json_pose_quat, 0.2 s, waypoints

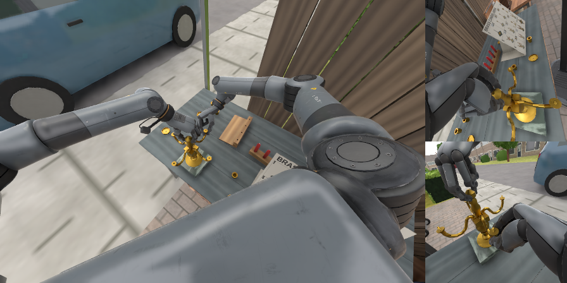R 499 -152 163, -65 28 -70, 39 92 0, 5, tips 17 36 123, 24 56 125, 6 58 125, -14 43 56. L 446 -55 240, 0 0 -100, 45 89 1, 22, tips 17 -27 123, 25 -66 124, 6 -66 124, -13 -40 62. Base. Head -23 59. Camera 113 -27 751, 47 -20 -86, -39 -92 0
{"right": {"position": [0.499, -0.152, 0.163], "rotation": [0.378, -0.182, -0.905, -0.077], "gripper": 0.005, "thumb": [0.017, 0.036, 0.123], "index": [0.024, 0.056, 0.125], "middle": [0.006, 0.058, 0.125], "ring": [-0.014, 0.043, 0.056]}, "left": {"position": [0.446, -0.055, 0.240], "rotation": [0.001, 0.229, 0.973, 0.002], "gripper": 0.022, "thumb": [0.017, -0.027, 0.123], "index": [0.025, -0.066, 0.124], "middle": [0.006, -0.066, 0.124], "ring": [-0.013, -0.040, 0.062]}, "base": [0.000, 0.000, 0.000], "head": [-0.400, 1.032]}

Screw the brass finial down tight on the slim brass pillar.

{"right": {"position": [0.499, -0.152, 0.162], "gripper": 0.000, "thumb": [0.018, 0.044, 0.121], "index": [0.024, 0.053, 0.124], "middle": [0.006, 0.052, 0.122], "ring": [-0.013, 0.042, 0.056]}, "left": {"position": [0.447, -0.054, 0.240], "gripper": 0.007, "thumb": [0.020, -0.051, 0.115], "index": [0.024, -0.054, 0.121], "middle": [0.006, -0.054, 0.120], "ring": [-0.013, -0.040, 0.059]}}
